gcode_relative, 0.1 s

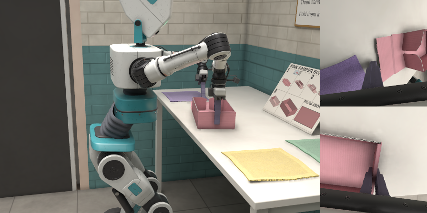R 403 -157 39, 0 -2 -100, -22 -97 2, 9. L 513 326 21, -13 -56 -82, -19 -80 57, 0. Base. Camera -202 -1582 536, 22 94 -27, 97 -22 1

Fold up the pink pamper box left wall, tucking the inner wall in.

T1 G91 G1 X0.0 Y0.0 Z0.0 A0.0 B0.0 C0.0 S6.5
